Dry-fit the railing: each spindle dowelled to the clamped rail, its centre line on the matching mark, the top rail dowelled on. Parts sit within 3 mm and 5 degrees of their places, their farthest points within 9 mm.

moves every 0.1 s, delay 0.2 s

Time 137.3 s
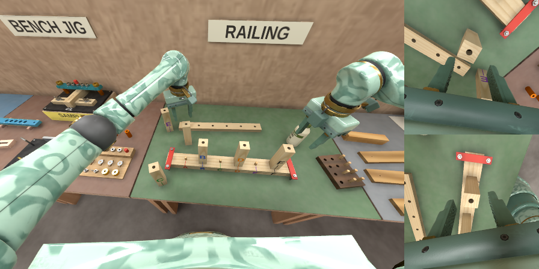C551 R583594318500600500526500403052e630539264 L479609358500600500404500472053e433569303 E499552

L504541496500511500500
L501536498
L500528499
L500519499
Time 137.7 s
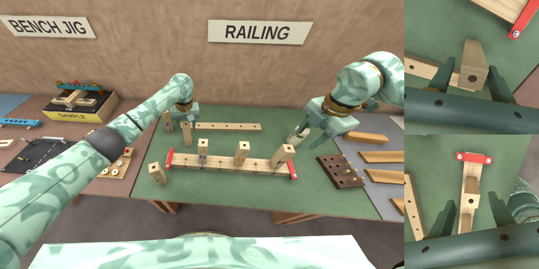C551 R583594318500600500526500403052e630539264 L481625356500600499401500489053e436576299 E499552

L500512499
L500506500
L500501500500501499460
L499499500500501500460
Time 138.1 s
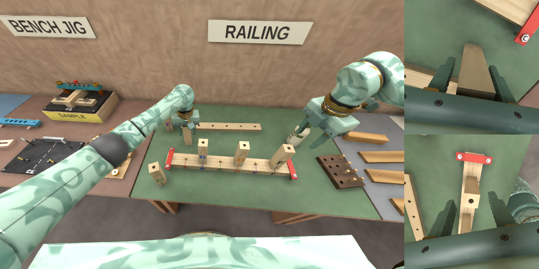C551 R583594318500600500526500403052e630539264 L481632356500600500401500489053e437578298 E499552

L499500499500500500465
hold
hold
hold
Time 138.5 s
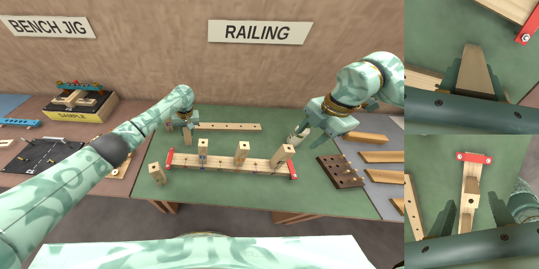C551 R583594318500600500526500403052e630539264 L481632356500600500401500489035e437578298 E499552

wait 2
L500492500
L500484499500498500500
L500479497500491500500
L500479495500482500500
L500483494500474500500
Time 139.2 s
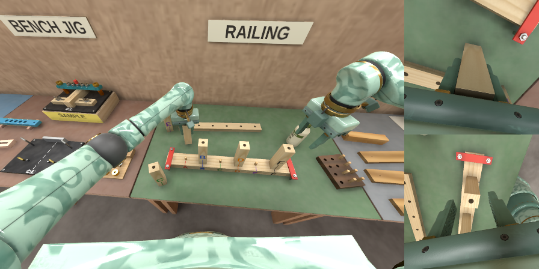C551 R583594318500600500526500403052e630539263 L481627356500600500401500486035e436577299 E499552

L499488493500470501500
L499490493500469501500
L500491493500468500500
L500493492500468500500
